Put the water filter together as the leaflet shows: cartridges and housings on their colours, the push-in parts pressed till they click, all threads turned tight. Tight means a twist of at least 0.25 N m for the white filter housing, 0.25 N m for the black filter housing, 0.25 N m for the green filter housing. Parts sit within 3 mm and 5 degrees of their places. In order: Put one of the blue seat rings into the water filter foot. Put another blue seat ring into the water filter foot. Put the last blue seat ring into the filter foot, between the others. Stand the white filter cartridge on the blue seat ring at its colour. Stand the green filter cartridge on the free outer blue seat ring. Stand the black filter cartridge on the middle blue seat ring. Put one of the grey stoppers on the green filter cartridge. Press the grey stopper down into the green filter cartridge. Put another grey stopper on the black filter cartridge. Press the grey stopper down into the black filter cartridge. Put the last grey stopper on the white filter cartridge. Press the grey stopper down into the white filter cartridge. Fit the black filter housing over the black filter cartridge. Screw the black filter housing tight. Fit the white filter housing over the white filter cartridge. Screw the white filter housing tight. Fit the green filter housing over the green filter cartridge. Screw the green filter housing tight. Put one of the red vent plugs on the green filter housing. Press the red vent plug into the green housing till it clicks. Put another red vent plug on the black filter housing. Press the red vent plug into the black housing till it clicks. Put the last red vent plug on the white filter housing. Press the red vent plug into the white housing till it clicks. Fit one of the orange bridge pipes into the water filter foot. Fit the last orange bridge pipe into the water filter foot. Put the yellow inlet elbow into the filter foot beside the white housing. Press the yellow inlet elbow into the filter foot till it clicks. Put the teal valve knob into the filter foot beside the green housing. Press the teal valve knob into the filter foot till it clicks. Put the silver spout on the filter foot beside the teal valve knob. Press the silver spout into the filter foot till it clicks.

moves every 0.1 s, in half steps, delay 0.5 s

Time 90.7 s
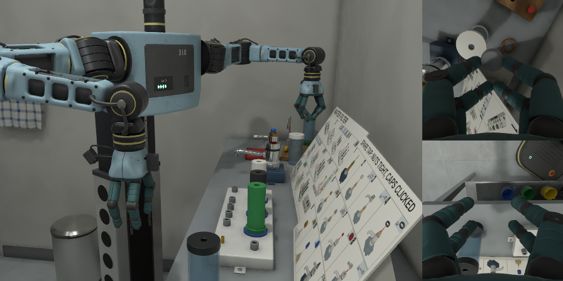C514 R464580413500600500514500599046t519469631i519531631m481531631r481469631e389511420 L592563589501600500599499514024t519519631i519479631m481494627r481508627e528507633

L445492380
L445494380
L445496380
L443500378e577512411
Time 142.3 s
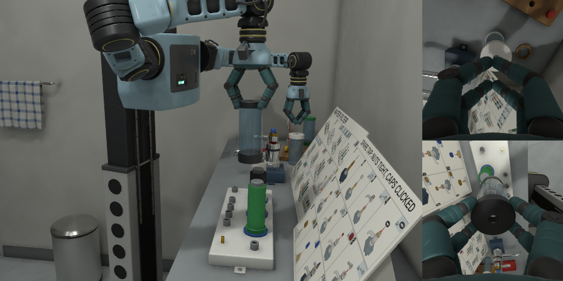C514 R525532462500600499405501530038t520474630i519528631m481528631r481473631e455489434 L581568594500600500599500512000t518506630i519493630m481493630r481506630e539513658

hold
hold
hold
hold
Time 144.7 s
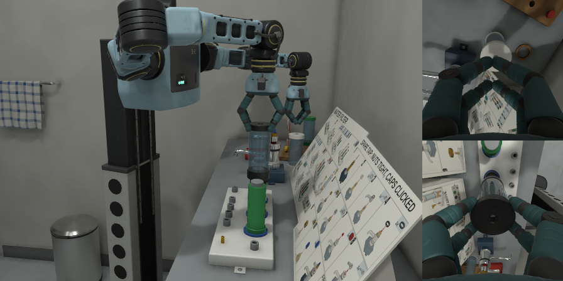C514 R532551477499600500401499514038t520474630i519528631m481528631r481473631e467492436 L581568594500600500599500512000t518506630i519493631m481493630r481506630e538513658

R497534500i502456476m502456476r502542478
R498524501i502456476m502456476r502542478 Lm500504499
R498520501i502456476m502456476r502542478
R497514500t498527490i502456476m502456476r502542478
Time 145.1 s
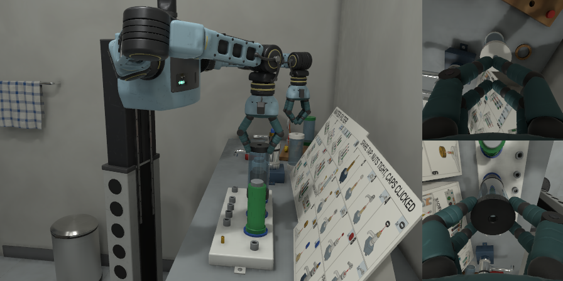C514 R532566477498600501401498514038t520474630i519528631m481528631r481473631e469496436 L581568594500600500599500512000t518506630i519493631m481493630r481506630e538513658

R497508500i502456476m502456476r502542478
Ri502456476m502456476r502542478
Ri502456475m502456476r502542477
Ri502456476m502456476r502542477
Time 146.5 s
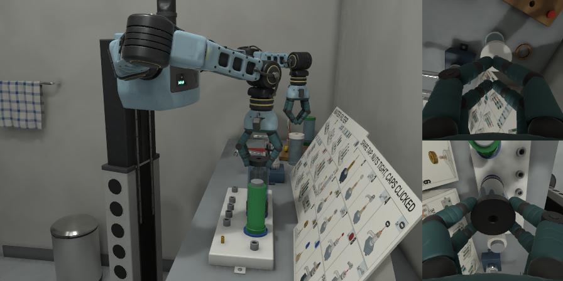C514 R532572477499600501404499528038t519474630i519528631m481528631r481473631e470499436 L581568594500600500599500512000t518506630i519493631m481493630r481506630e539513658

R497504500500626500500i502456476m502456476r502542478
R497504500500626500500i502456476m502456476r502542478
R497504500502626499500i502456476m502456476r502542478e501496502
R497504500502626499500i502456476m502456476r502542478 Li500503499
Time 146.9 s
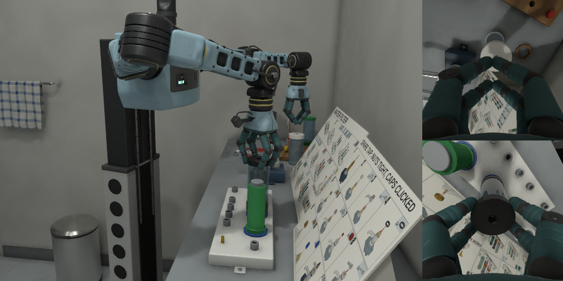C514 R532572476500600501445499584038t519474630i519528631m481528631r481473631e469499435 L581568594500600500599500512000t518506630i519493631m481493630r481506630e539513658

R497504500500626500500i502456476m502456476r502542478 Lm500503499
R497504500500626500500i502456476m502456476r502542478
R498504501500626500500i502456476m502456476r502542478e508494504
R497504500502626499500i502456476m502456476r502542478 Li500503498
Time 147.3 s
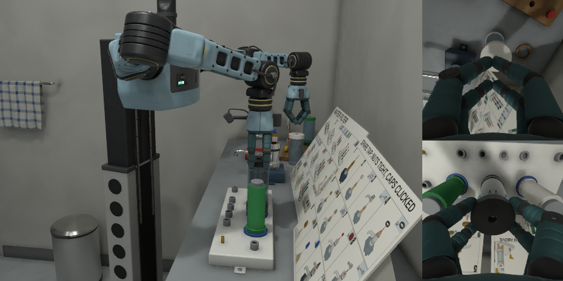C514 R532572476501600501529499596038t519474630i519528631m481528631r481473631e469498435 L581568594500600500599500512000t518506630i519493631m481493630r481506630e539513658

R497502500502626499500i502456476m502456476r502542478 Lm500503498
R497502500500626500500i502456476m502456476r502542478e508498504
R498504501500626500500i502456476m502456476r502542478
R498504501500626500500i502456476m502456476r502542478e508492504
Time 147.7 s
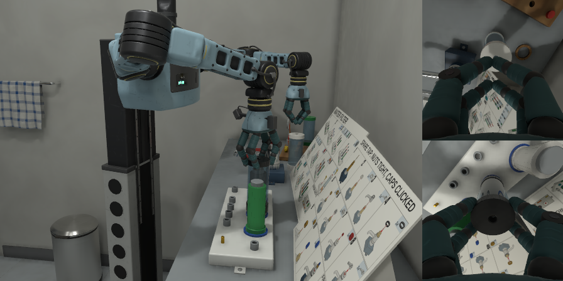C514 R532573477501600500583499556038t519474630i519528631m481528631r481473631e469498436 L581568594500600500599500512000t518506630i519493631m481493631r481506630e539513658

R497502502499626498500i502456476m502456476r502542478
R498502501500626500500i502456476m502456476r502542478
R498502501500626500500i502456476m502456476r502542478e508496504
R498502501500626500500i502456476m502456476r502542478
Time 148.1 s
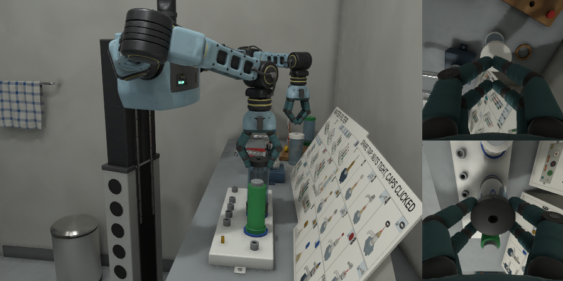C514 R532573477501600499598499482038t519474630i519528631m481528631r481473631e470497436 L581568594500600500599500512000t518506630i519493630m481493630r481506630e539513658

R498502501500626500500i502456476m502456476r502542478
R498502501500604500500t499527490i502456476m502456476r502542478
R497502502500562500500i502456476m502456476r502542478e505496504
Ri502456476m502456476r502542478 Li500504499
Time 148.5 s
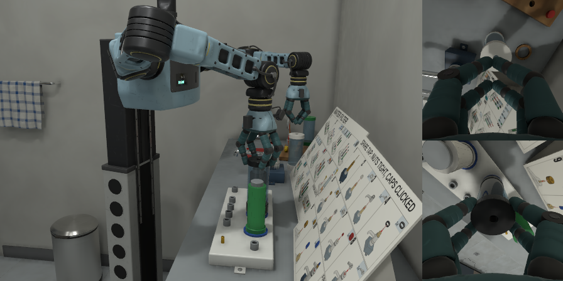C514 R532573477500600499550499413038t519474630i519528631m481528631r481473631e471496437 L581568594500600500599500512000t518506630i519493630m481493630r481506630e539513658

Ri502456476m502456476r502542478
Ri502456476m502456476r502542478
Ri502456476m502456476r502542478
Rt500514496i501475491m501475491r501523492
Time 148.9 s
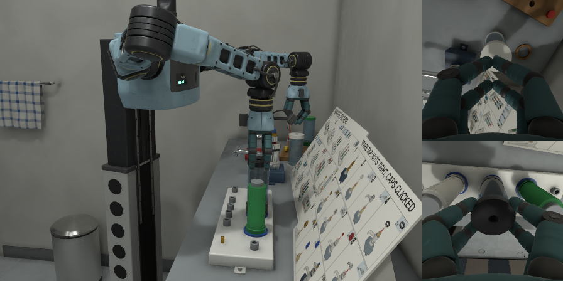C514 R532573477499600499487499401038t519474630i519528631m481528631r481473631e471495437 L581568594500600500599500512000t518506630i519493630m481493630r481506630e538513658

Rt500501500i500501500m500501500r500501500
R497502500500494500500t500498500i500502500m500502500r500498500
R497500500502484499500t500496500i500503500m500503500r500496500
R496500498502456499500t500492500i500506500m500506500r500492500
R497500500502418499500t499492500i500506500m500507500r500492500
R499498498502390499500t499494500r500495500e500504500
R497498500500376500500t500498501i500502500m500502500
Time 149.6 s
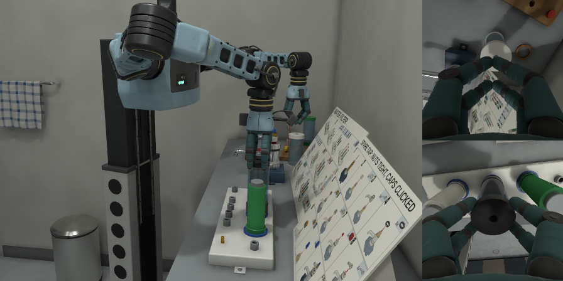C514 R532573477499600499477499403040t519473630i519529631m481529631r481473631e471495437 L581568594500600500599500512000t518506630i519493631m481493630r481506630e538513658

R497498500500372500500t500500501
R497500500500370500500m500499500e503504500
R497500500501370502500
R497500500500368500500
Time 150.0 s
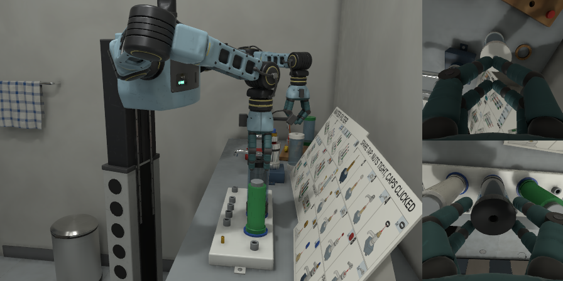C514 R532573477500600500511500401055t519465630i519536631m481536631r481465631e470496437 L581568594500600500599500512000t518506630i519493631m481493630r481506630e538513658

R497500500500370500500e503504500
R497500500500370500500
R498498501500370500500
R498498501500370500500e503504500 Lm500504499r500496499
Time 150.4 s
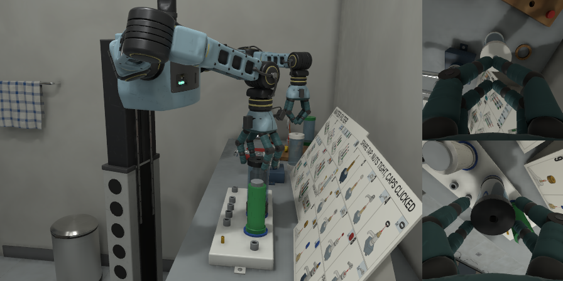C514 R532573477500600500572500430057t519464631i519536631m481537631r481464631e470496436 L581568594500600500599500512000t518506630i519493631m481493630r481506630e538513658

R498500501500370500500
R497500500500370500500
R497500500500370500500e504502502
R497498500500370500500
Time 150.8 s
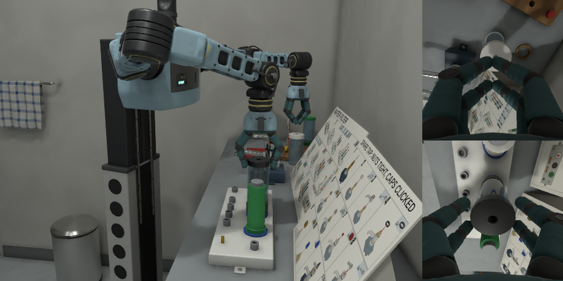C514 R532573477500600500600500504056t518464631i519536631m481537631r481464631e470497436 L581568594500600500599500512000t518506630i519493631m481493630r481506630e538513658

R497498500500370500500
R497500500500370500500e504500502
R497500500500370500500
R497500500500370500500
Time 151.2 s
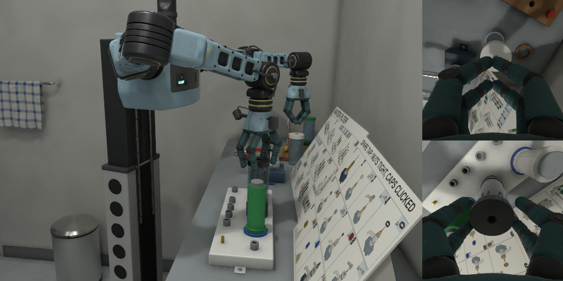C514 R532573477500600500566500575056t518464631i519536631m481537631r481464631e470498436 L581568594500600500599500512000t518506630i519493631m481493630r481506630e538513658

R497498500500370500500
R497498500499370498500e504502502
R497500500499370498500
R498500501500370500500
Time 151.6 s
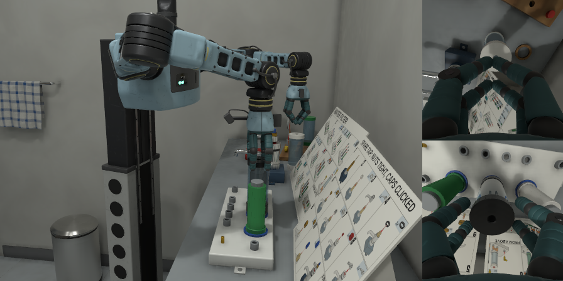C514 R532573477500600500481500598056t518464631i519536631m481537631r481464631e470498436 L581568594500600500599500512000t518506630i519493631m481493631r481506631e538513658

R497500500500394500500 Li500503498
R497498500500436500500 Lm500503498r500497498
R497498500
Li500503499
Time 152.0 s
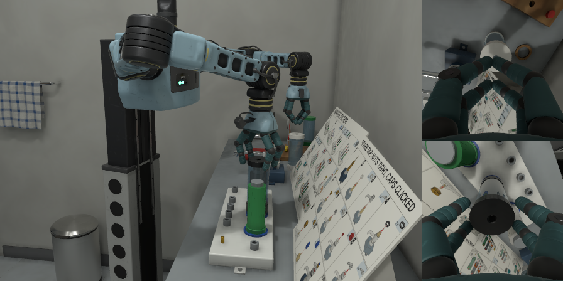C514 R532573477500600500421500562056t518464631i519536631m481536631r481464631e470499436 L581568594500600500599500512000t518506630i519493631m481493631r481506631e538513658

Lr500497499
hold
Rt500512500i500488500m500488500r500512500
R497500500500502500500
